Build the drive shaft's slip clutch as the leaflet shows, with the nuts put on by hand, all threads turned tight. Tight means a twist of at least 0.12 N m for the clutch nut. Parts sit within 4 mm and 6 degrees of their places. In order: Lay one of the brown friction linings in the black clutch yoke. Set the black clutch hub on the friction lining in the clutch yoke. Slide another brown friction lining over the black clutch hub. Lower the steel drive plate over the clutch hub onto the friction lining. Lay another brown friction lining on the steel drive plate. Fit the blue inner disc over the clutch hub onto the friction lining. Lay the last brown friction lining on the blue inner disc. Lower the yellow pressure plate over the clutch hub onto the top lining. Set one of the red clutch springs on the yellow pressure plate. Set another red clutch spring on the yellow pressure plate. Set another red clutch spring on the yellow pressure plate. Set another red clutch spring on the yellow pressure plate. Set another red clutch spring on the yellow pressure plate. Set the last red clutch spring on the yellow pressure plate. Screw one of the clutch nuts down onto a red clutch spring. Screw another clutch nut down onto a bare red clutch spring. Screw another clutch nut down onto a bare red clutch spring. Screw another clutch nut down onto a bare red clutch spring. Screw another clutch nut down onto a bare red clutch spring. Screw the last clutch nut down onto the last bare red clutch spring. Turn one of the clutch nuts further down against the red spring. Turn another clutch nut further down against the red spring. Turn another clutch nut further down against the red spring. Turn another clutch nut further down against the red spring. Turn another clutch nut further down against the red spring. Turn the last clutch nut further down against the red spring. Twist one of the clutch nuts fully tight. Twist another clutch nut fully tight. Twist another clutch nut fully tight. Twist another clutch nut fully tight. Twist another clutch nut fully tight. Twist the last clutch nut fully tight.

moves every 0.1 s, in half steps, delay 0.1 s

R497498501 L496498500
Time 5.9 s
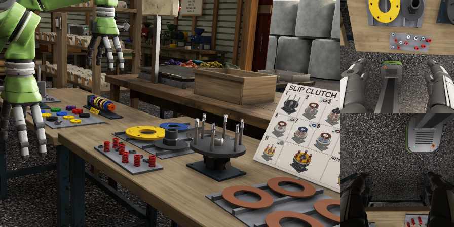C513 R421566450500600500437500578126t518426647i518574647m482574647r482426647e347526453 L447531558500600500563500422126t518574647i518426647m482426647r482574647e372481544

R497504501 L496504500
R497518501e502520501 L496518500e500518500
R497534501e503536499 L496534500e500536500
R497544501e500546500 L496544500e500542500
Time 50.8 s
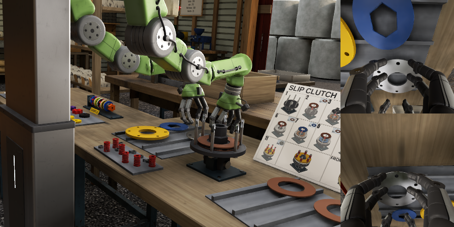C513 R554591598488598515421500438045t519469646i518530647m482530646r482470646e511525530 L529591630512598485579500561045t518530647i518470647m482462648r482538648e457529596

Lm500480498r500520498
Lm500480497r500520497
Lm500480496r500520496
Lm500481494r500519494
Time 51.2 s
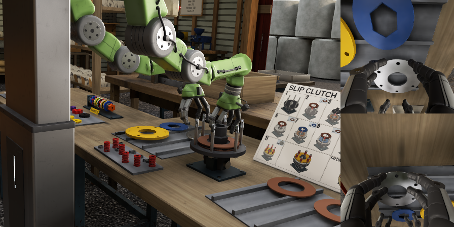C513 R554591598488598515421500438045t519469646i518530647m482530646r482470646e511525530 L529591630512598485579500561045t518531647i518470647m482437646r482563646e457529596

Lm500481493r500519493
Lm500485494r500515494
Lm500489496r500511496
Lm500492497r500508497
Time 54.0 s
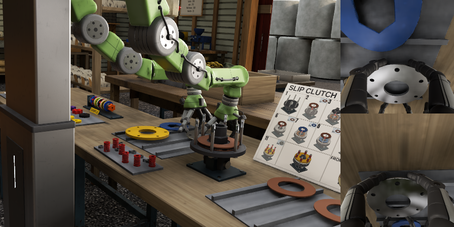C513 R553601600489598515421500439045t519469646i518531647m482599632r482401632e511527532 L532601628512598485579500561045t519531647i518470647m482398630r482602630e459530596

R488498514m500504497r500496497 L509496484
L509496484i500501500
R487496511 Li500501500
Rm500501499 L507496488497500498500
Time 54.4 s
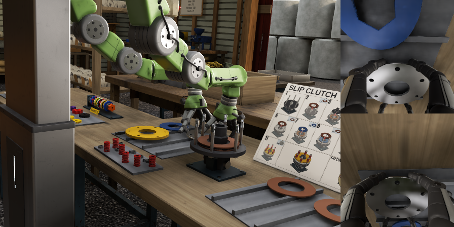C513 R553601601489598514421500439047t520469646i518532646m482602629r482396628e511527533 L532602627511598486579500561048t520532647i518468647m482398630r482602630e459530596

R488496509
hold
R488492509 L506492485
R488476509 L506476485
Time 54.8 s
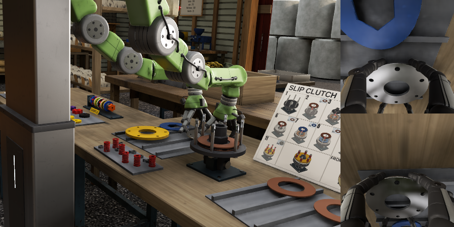C513 R552601601489598514421500439048t520468647i518532647m482603628r482396628e511527532 L532601627511598486579500561049t520532647i518467647m482398630r482602630e459530596

R489454507 L505452487
R488428505 L503428483
R485414498 L499414477
R479412484502496501500 L492414461498498499500
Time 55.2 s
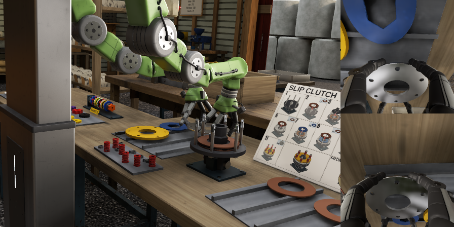C513 R552590600490598514421500439049t520468647i518533647m482603628r482396628e509526530 L532589626512598486579499562050t520532647i518467647m482398630r482602630e458529595

R474418469502492501500 L484420443498494499500
R468422459501490503500 L479424433497492501500
R467424456501490503500 L478426430497494501500
R467426456501490503500 L478426430497494498500
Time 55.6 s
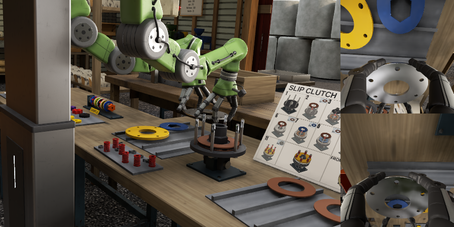C513 R548574591489598514424501435049t520467647i518533647m482603628r482396628e505524523 L527574616512598487575499566050t520532647i518467647m482398630r482602630e452530588

R466428455501490503500 L476428429497492498500
R466428455501490503500 L476428429497494501500
R464428454501490503500 L476428429497494501500
R464432454500490504500 L477430427496492500500
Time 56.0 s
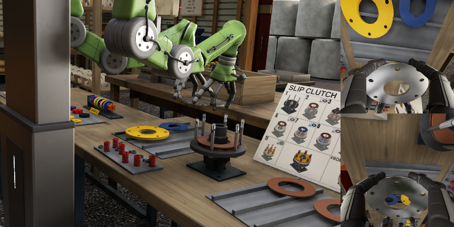C513 R543559579489598514428502431049t520467647i518533647m482603628r482396628e500520516 L521560603514598488571499570050t520532647i518466647m482398630r482602630e446528582

R466438455500490504500 L478434430496494500500
R470450464501492503500 L482448439497496501500
R473464475501494503500 L487464451498496499500
R478480490 L494478469
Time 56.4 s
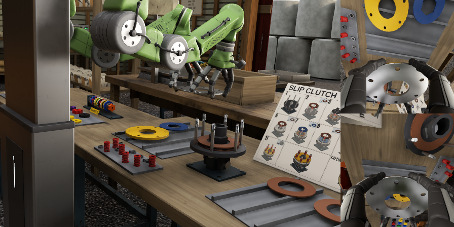C513 R539550570488598513431501427050t520467647i518533647m482603628r482396628e496514510 L516550592514598489567499574050t520533647i518466647m482398630r482602630e441523578

L503488483
hold
hold
B500499499
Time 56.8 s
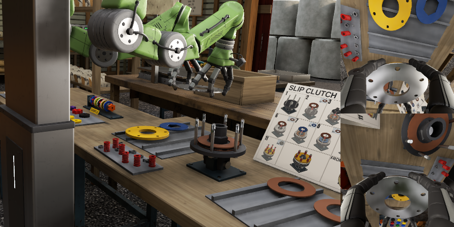C513 R539549569487598512431500427050t520467647i518533647m482603628r482396628e495513510 L515549592514598488567499574050t520533647i518466647m482398630r482602630e441523578

B496492494
B490479485
B483466475
B479456467
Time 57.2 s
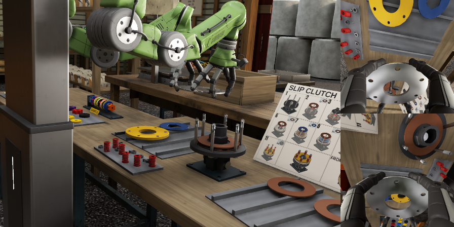C513 R542549558488599512429500430050t520467647i518533647m482603628r482396628e497513498 L519550582514598487570500571051t520533647i518466647m482398630r482602630e445523568

B477452464
B477454466
B481462472
B488474480
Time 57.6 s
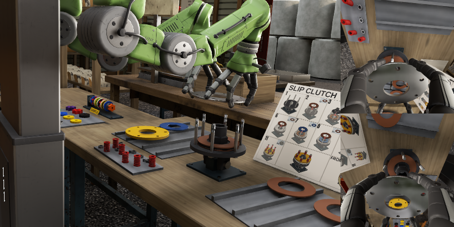C513 R552549521489598515422501438050t520467647i518533647m482603628r482396628e499513471 L531549546512599487577499564051t520533647i518466647m482398630r482602630e455523546

B495489491
hold
hold
hold
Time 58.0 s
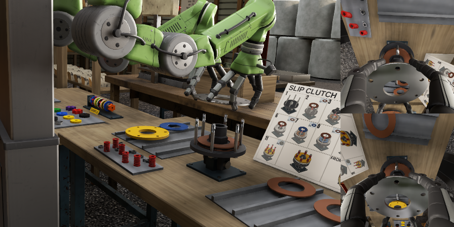C513 R551549520490598514421500439050t520467647i518533647m482603628r482396628e499513467 L531549546512598486578500563051t520533647i518466647m482398630r482602630e456523543

hold
R491494492503498502500
hold
hold
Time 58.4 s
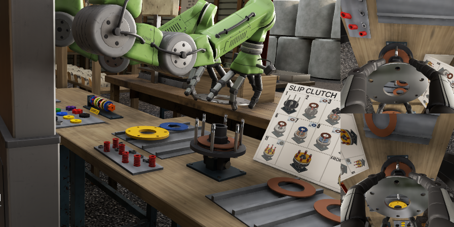C513 R552549518489598514421500439050t520467647i518533647m482603628r482396628e499513467 L532549544512598486578499563051t520533647i518466647m482398630r482602630e456523543

hold
hold
R487498515 L501496494
R485500510 L500500488
